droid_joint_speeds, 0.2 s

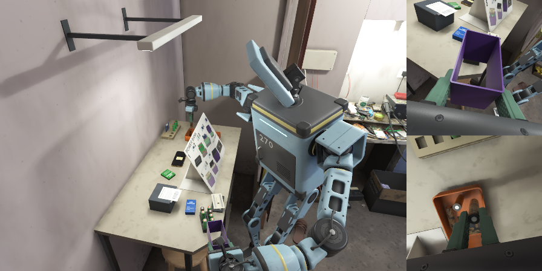R joints 127 118 -111 92 80 -88 20, 183 -710 128, 1 -1 -100, -69 -73 0, 17. L joints 81 38 -73 56 -46 87 -100, 530 207 143, -27 -82 -50, -95 32 -1, 59. Torso joints 487. Base. Camera 833 641 973, -40 -73 -55, -87 49 -1

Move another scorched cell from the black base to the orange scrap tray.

[0.06, -0.03, -0.55, -0.16, 0.03, 0.53, -0.03, 0.92, 0.00, 0.02, 0.05, 0.04, -0.03, 0.00, 0.03, 0.55, -0.005, 0.000, 0.000, 0.00]
